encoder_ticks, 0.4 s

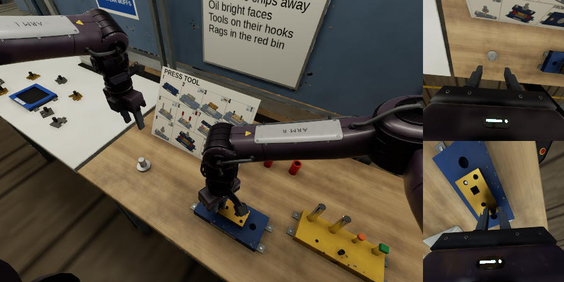R joints 92 4 -110 95 -70 0 133, 391 42 77, 0 0 -100, -74 67 0, 20. L joints 123 42 -137 81 -71 27 104, 554 348 223, 0 0 -100, -34 -94 0, 49. Torso joints 799. Base. Camera 134 16 668, 65 12 -75, 18 -98 0
3090,2095,793,3132,1256,2043,3558,20,3451,2530,492,2972,1241,2354,3228,49,799,0,0,2048

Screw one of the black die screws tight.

3165,2062,712,3147,1341,2105,2989,20,3450,2530,492,2972,1242,2353,3228,49,800,0,0,2048
